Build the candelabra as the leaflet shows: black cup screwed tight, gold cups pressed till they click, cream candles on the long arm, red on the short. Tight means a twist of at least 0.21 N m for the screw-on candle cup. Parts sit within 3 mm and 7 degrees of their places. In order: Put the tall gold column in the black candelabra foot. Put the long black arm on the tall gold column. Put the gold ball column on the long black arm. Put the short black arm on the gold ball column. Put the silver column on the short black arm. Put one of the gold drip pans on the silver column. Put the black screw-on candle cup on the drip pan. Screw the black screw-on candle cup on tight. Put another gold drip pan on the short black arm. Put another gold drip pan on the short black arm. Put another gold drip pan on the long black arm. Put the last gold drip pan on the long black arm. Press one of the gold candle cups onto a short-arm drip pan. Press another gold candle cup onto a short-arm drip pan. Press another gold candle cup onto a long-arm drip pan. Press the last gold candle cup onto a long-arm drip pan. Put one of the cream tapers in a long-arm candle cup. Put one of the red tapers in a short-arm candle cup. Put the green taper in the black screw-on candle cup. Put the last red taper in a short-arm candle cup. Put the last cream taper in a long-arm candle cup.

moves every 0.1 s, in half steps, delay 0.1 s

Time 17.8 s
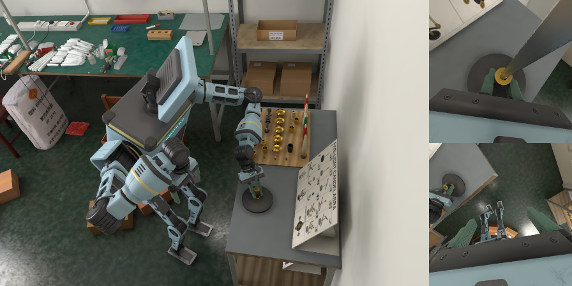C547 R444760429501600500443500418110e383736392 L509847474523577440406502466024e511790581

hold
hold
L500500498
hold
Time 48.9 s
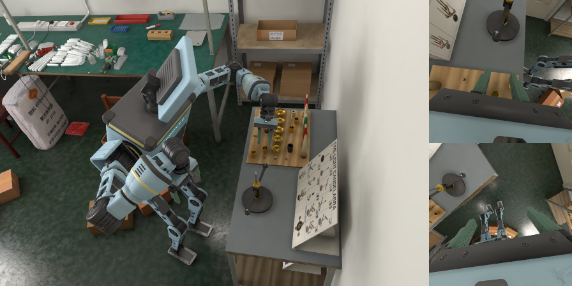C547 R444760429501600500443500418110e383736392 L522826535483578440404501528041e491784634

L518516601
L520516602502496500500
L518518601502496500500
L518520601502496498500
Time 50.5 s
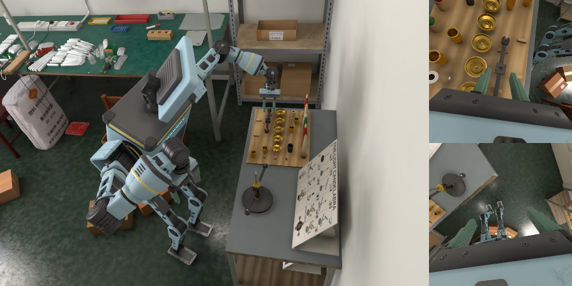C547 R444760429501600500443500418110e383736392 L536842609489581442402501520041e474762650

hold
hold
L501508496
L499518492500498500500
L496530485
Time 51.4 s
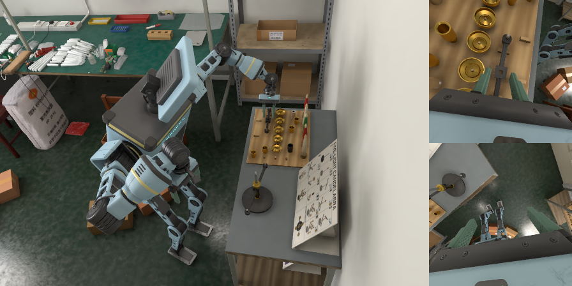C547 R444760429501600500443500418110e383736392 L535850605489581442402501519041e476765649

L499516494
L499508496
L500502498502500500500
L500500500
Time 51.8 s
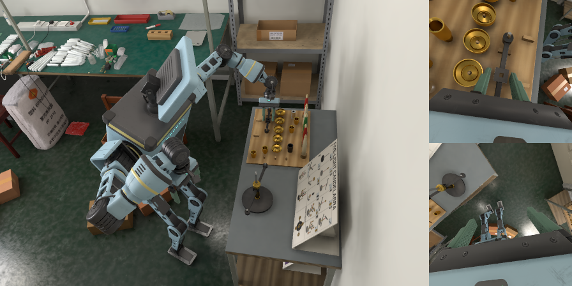C547 R444760429501600500443500418110e383736392 L535853603490581442402501519041e477767649

hold
hold
L500500500500500500472
hold
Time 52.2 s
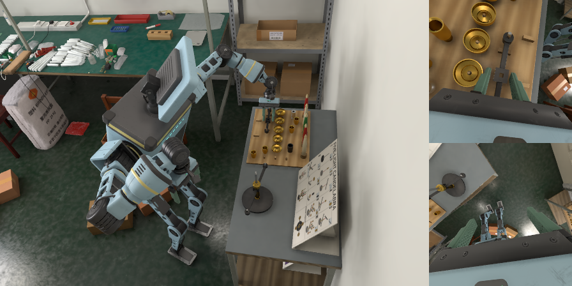C547 R444760429501600500443500418110e383736392 L535853603489581442402501519041e477767649

hold
hold
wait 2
L500490500
L498480498500500498500
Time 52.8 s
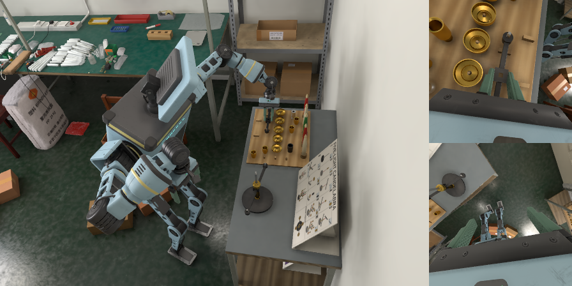C547 R444760429501600500443500418110e383736392 L535853603489581442402501519027e477767649

L499474492499506494500
L496474483499512490500
L491470460499526478500
L486464438499540464500
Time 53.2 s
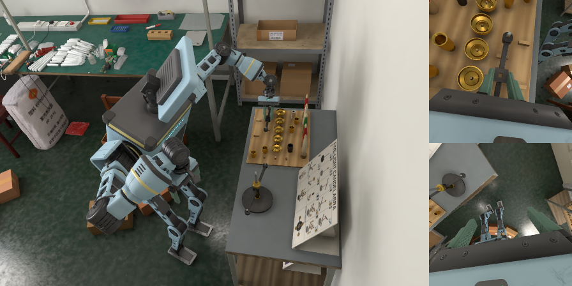C547 R444760429501600500443500418110e383736392 L534848600491582443404507526027e476764650

L483458421499556451500
L482454413500566443500
L480456410502574440500
L482458413504578438500
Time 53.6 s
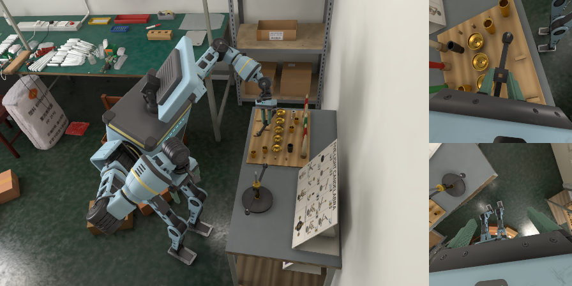C547 R444760429501600500443500418110e383736392 L530839583498584446433539563027e473759651

L481460415507580436500
L481460417509580437500
L483462419512580439500
L484464423514580439500
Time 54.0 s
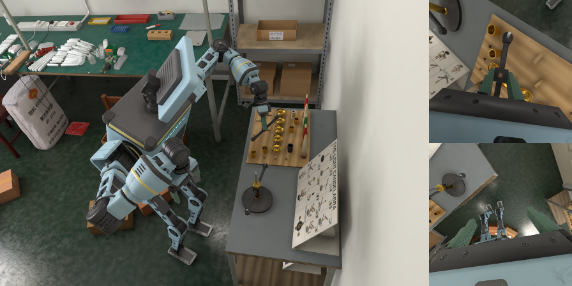C547 R444760429501600500443500418110e383736392 L526830565508586450502550587027e474760650

L484466423516582442500
L484466425520582442500
L486466427522580444500e546558462
L484466427524580445500e551554450
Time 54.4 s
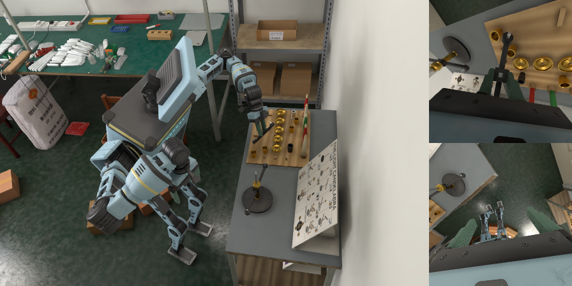C547 R444760429501600500443500418110e383736392 L522822548518587455570521569027e481770646

L484466425528582445500
L486468425531582448500
L486472425533582450500
L488472424535582450500
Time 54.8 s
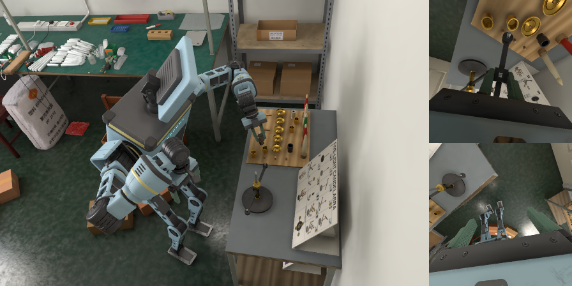C547 R444760429501600500443500418110e383736392 L519815533528587460596476515027e493782632

L487470421539582451500e561514395
L487468419541582451500e557496391
L487468419543580453500
L485468417544580458500
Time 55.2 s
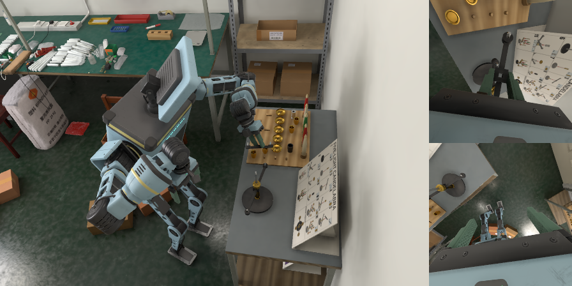C547 R444760429501600500443500418110e383736392 L516809515538586466570449449027e506786610

L484466413548580458500
L482466409550580458500
L481464405550576462500e516434381
L483466405549570466500e505416388
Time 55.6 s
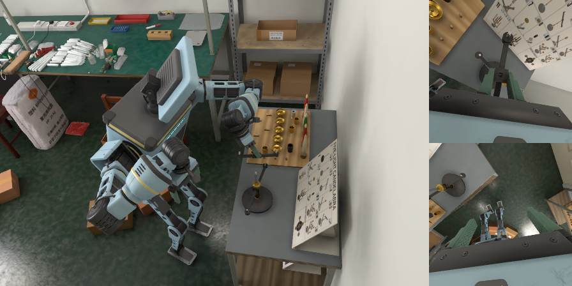C547 R445760429501600500443500418110e383736392 L512802496547584472510464407027e514779584

L484470413542560473500e495426402
L486478427533546480500
L491488448522530487500
L494498469513518492500
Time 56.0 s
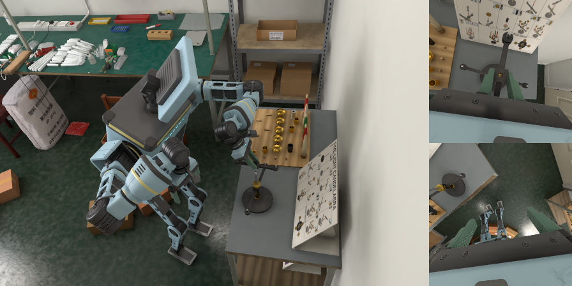C547 R444760429501600500443500418110e383736392 L509796479552582477468494406027e513764562

L498510488
L498518498500502498500
L500514500
hold
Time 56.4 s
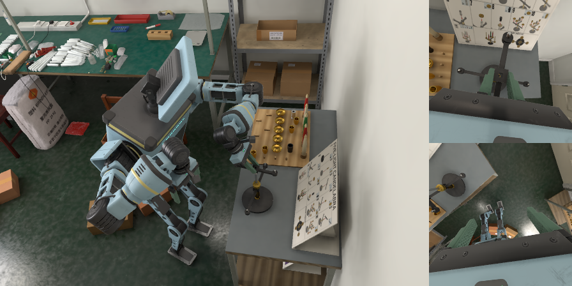C547 R444760429501600500443500418110e383736392 L508799476553581477462499407027e512763558

hold
hold
L500500502502502500500
hold
L500502502
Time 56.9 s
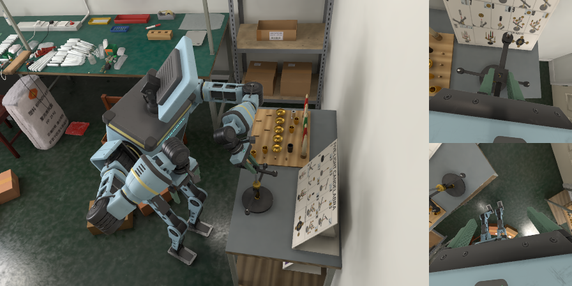C547 R444760429501600500443500418110e383736392 L508799476553582478462499408027e512764558

L500508500
L500510500
L500510500
L500510500
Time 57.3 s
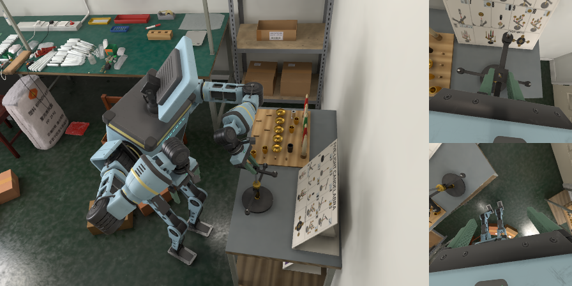C547 R444760429501600500443500418110e383736392 L509800476553582478462500408027e512764558

L500512500
L500510500
L500510500
L500510500
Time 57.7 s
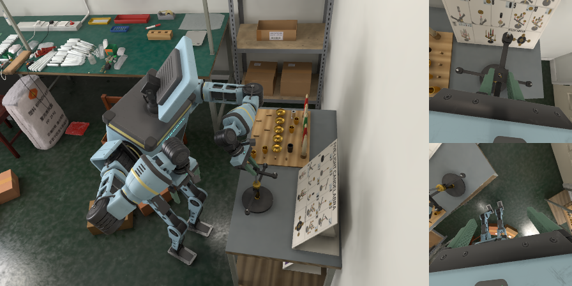C547 R444760429501600500443500418110e383736392 L509802476553582478462500408027e513765558

L500512500
L500510500
L500510500
L500510500
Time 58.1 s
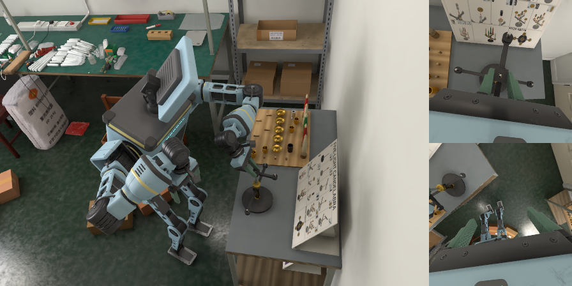C547 R444760429501600500443500418110e383736392 L509805476553582478462500408027e513767558

L500510500
L500508500
hold
hold
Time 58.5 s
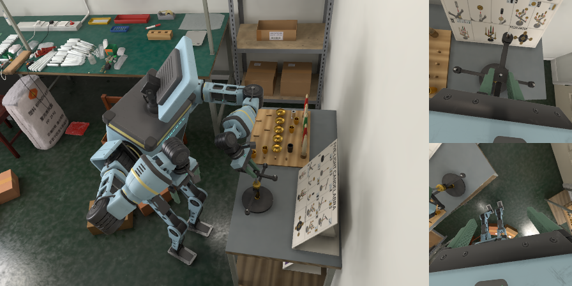C547 R444760429501600500443500418110e383736392 L509807476553582478462500408027e513768558

hold
L498508500
L498520500
L500538500
L500550500
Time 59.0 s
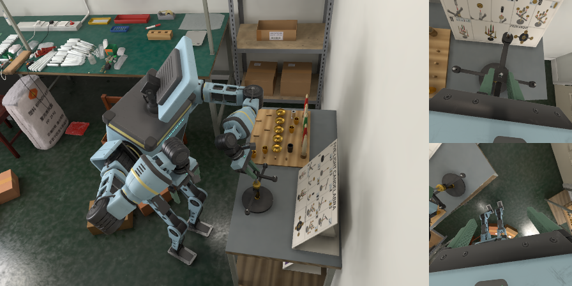C547 R444760429501600500443500418110e383736392 L509809476553582478462500408027e513769558

L500548500
L500538500
L500526500
L500518500
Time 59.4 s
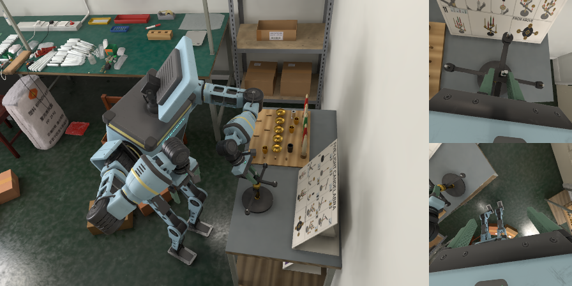C547 R445760429501600500443500418110e383736392 L509819476553582478462500408027e512774559

L500508500
L500502500500498500517
hold
hold
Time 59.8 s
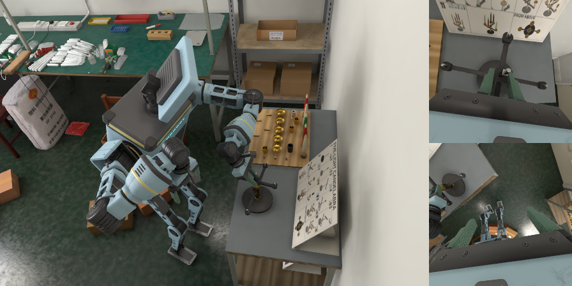C547 R444760429501600500443500418110e383736392 L509821476553582478462500408027e512775558

hold
hold
hold
L492492503
L481486507
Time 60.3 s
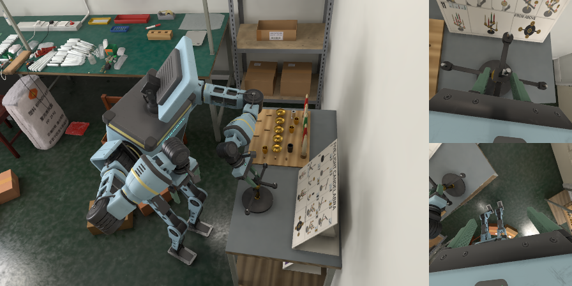C547 R444760429501600500443500418110e383736392 L509821476553582478463500407044e512775558

L474480511
L474478513
L477478517502500502500
L480480526501498504500
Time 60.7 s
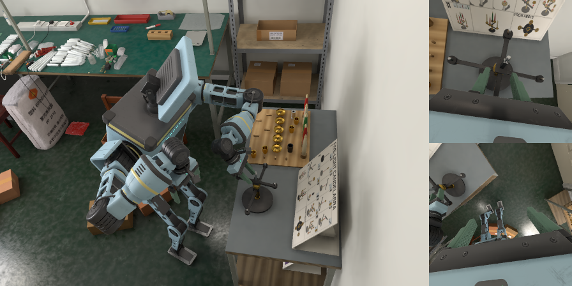C547 R444760429501600500443500418110e383736392 L504817478553582478463500407044e512774558

L488482543501496504500
L496484562501496504493e511484550
L511490580501494508500e513484579
L526498592501494510500
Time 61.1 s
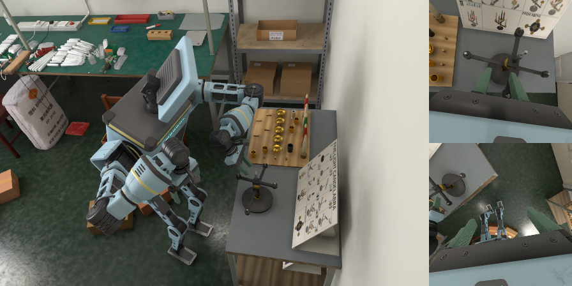C547 R444760429501600500443500418110e383736392 L501813489551584480465499406037e514771564

L537506598503494510500
L543512597503492510500
L548516593502490512500
L550516590502492512500
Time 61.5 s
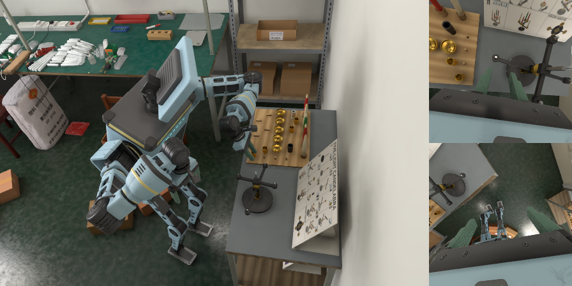C547 R445760429501600500443500418110e383736392 L510815510545588483470497405037e514771588

L552518590504492513500
L552520590504490513500
L553520588502490514500
L553520586502490514500
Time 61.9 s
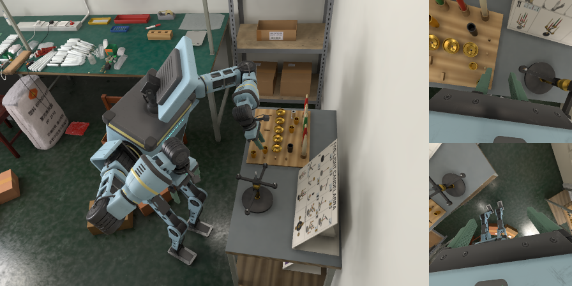C547 R444760429501600500443500418110e383736392 L521819530537592488477497403037e508771611

L555520588502490514500
L555520586502492512500
L555520588502492512500
L553520588502490514500
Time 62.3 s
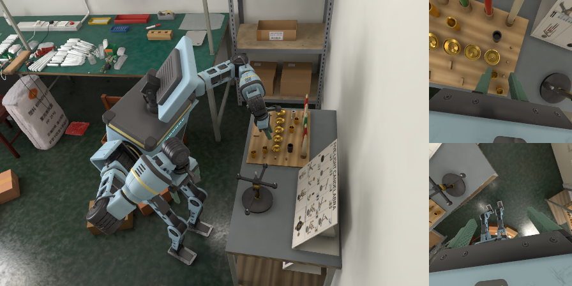C547 R444760429501600500443500418110e383736392 L533823548528596491484496401037e500771627

L555520586502490514500
L555520586504490513500
L553520586504490513500
L553522586502492512500e486492516
